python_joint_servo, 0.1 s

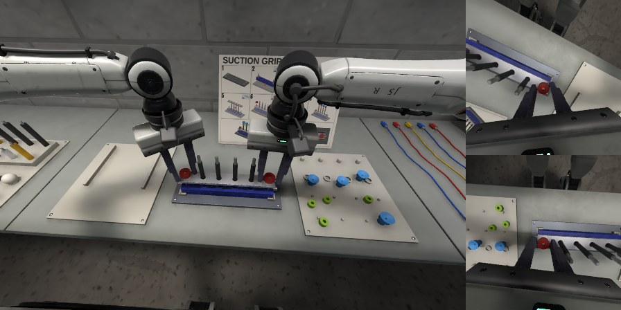R joints 100 27 -95 106 -82 87 -97, 414 -76 77, 0 0 -100, 9 100 0, 37. L joints 106 39 -103 111 101 -83 103, 416 150 76, 0 0 -100, -56 83 0, 37. Torso joints 334. Base. Head 3 47. Camera 149 5 445, 68 4 -74, 6 -100 0
right.servo_j([1.740, 0.472, -1.657, 1.844, -1.431, 1.526, -1.686])
right.gripper.move(0.037)
left.servo_j([1.850, 0.684, -1.794, 1.934, 1.757, -1.456, 1.803])
left.gripper.move(0.037)
torso.move(0.334)
base.move(0.000, 0.000, 0.000)
head.move(0.059, 0.826)

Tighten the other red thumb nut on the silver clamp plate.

right.servo_j([1.727, 0.475, -1.641, 1.846, -1.442, 1.537, -2.163])
left.servo_j([1.864, 0.683, -1.810, 1.934, 1.765, -1.445, 2.280])
